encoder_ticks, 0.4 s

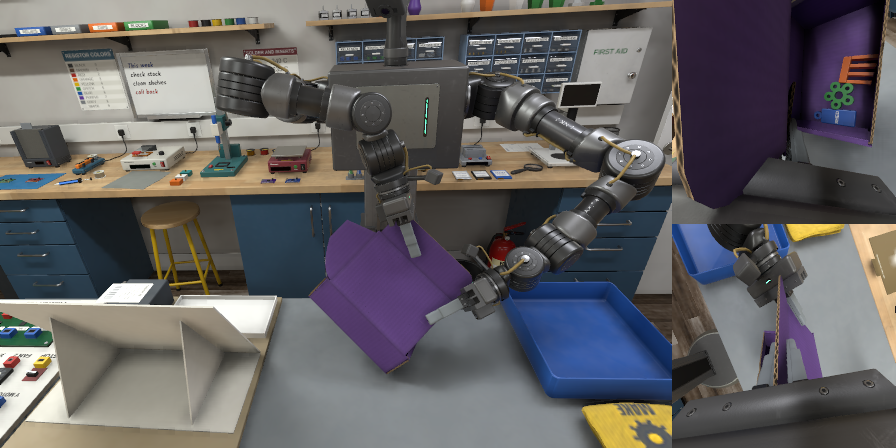R joints 106 11 -103 112 -59 -8 107, 497 18 255, 26 33 -91, 96 -14 22, 9. L joints 73 38 -113 96 8 7 21, 565 52 136, 30 -88 -36, -73 3 -69, 6. Torso joints 889. Base. Camera 1164 -74 673, -88 -9 -47, -7 100 -5
3252,2172,876,3325,1378,1955,3267,9,2875,2475,763,3146,2135,2123,2290,6,889,0,0,2048

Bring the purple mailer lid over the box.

3251,2173,877,3324,1379,1954,3265,7,2874,2475,767,3144,2132,2124,2289,0,889,0,0,2048
